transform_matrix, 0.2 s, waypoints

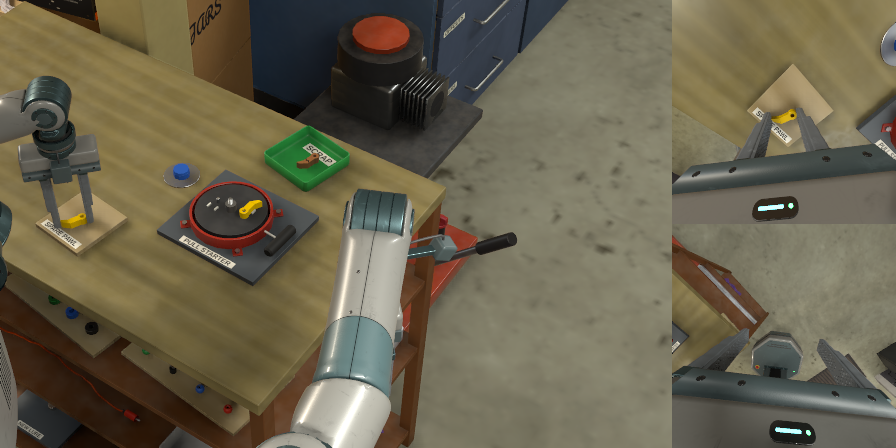R 602 12 262, 0 0 -100, 0 -100 0, 128. L 157 567 27, 0 0 -100, 99 13 0, 46. Base. Camera 436 -829 1382, 10 70 -71, 99 -13 1
right matrix: 1.000 0.000 -0.002 0.602 0.000 -1.000 -0.002 0.012 -0.002 0.002 -1.000 0.262; gripper: 0.128
left matrix: -0.126 0.992 -0.001 0.157 0.992 0.126 0.000 0.567 0.001 -0.001 -1.000 0.027; gripper: 0.046
base: 0.000 0.000 0.000

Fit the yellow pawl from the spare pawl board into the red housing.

right matrix: 1.000 0.000 -0.001 0.603 0.000 -1.000 -0.001 0.012 -0.001 0.001 -1.000 0.262
left matrix: -0.142 0.990 -0.001 0.168 0.990 0.142 -0.002 0.566 -0.002 -0.001 -1.000 0.057; gripper: 0.036
